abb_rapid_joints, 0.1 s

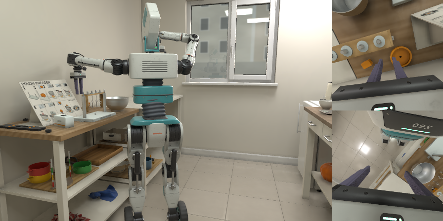R joints 137 26 -91 106 -44 97 -97, 297 -68 1217, 0 0 -100, 0 100 0, 128. L joints 125 73 -126 76 -80 90 -126, 443 548 1011, -1 -1 -100, -80 60 0, 36. Torso joints 390. Base. Camera -1721 272 1189, 97 -20 -16, -20 -98 0
T_ROB_R: MoveAbsJ [137.2,26.3,-90.6,106.2,-43.6,96.9,-97.4], vmax, fine, tool0;
T_ROB_R: g_MoveTo 128.0;
T_ROB_L: MoveAbsJ [124.6,72.8,-125.7,76.3,-79.5,90.4,-126.4], vmax, fine, tool0;
T_ROB_L: g_MoveTo 35.6;
Set_torso [390.4];
Set_base [0.0,0.0,0.0];

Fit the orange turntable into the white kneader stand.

T_ROB_R: MoveAbsJ [137.1,26.3,-90.7,106.3,-43.6,96.8,-97.4], vmax, fine, tool0;
T_ROB_L: MoveAbsJ [114.1,71.9,-122.4,69.7,-79.7,83.9,-128.2], vmax, fine, tool0;
Set_torso [391.2];
Set_base [-0.1,0.0,0.0];
